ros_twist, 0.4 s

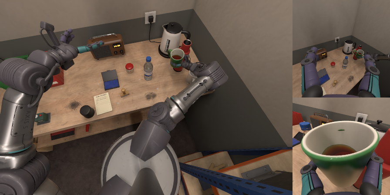R 118 -606 1050, 92 -31 -25, -26 -94 20, 70, tips 0 -40 96, 8 42 97, -8 41 97. L 305 -219 1400, 14 -96 -25, -99 -14 0, 83, tips 0 50 96, 8 -49 97, -8 -49 96. Camera 11 -53 1646, 21 -36 -91, -86 -50 0

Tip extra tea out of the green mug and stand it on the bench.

right_twist: {linear: {x: -0.187, y: -0.017, z: 0.024}, angular: {x: -0.21, y: 0.09, z: -0.22}}
right_gripper: {position: 0.055}
right_thumb: {thumb_x: 0.000, thumb_y: 0.000, thumb_z: 0.000}
right_index: {index_x: 0.000, index_y: 0.000, index_z: 0.000}
right_middle: {middle_x: 0.000, middle_y: 0.000, middle_z: 0.000}
left_twist: {linear: {x: 0.000, y: 0.000, z: 0.000}, angular: {x: 0.00, y: 0.00, z: 0.00}}
left_gripper: {position: 0.083}
left_thumb: {thumb_x: 0.000, thumb_y: 0.000, thumb_z: 0.000}
left_index: {index_x: 0.000, index_y: 0.000, index_z: 0.000}
left_middle: {middle_x: 0.000, middle_y: 0.000, middle_z: 0.000}
